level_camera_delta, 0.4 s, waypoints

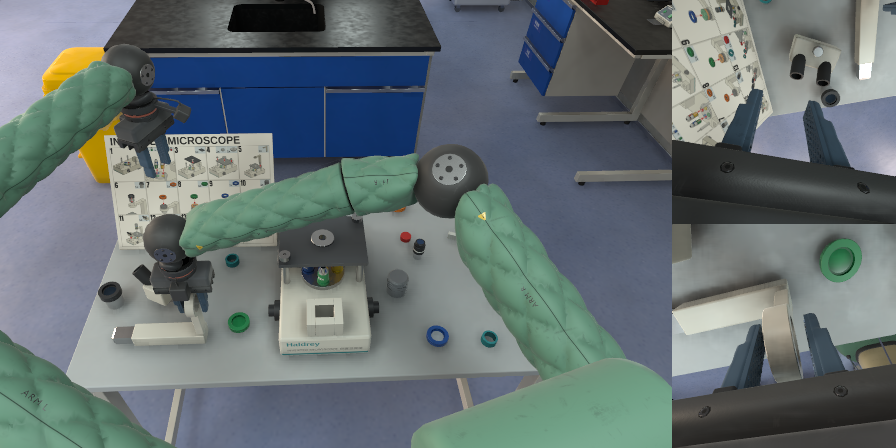R -289 829 580, 1 100 0, 100 -1 5, 37. L -361 607 775, 0 100 0, -36 0 -93, 39. Camera 950, 1 71 71, 100 -2 0

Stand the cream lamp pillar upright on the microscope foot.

R500510499500500500500 L500500500
